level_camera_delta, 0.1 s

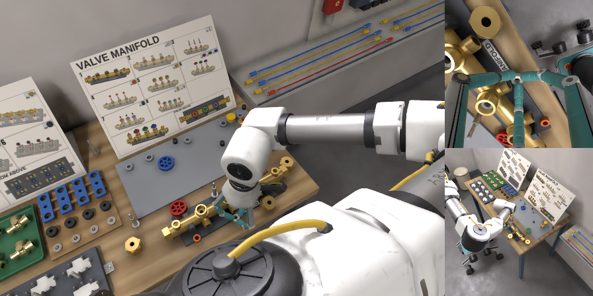R 15 744 318, -5 100 3, -53 0 -85, 11, tips 0 -12 199, 6 6 198, -13 7 199. Base. Camera 769, -3 81 59, 100 3 0

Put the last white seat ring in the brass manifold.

R498469489500498499489t500505499i495495498m507496498 B500500500
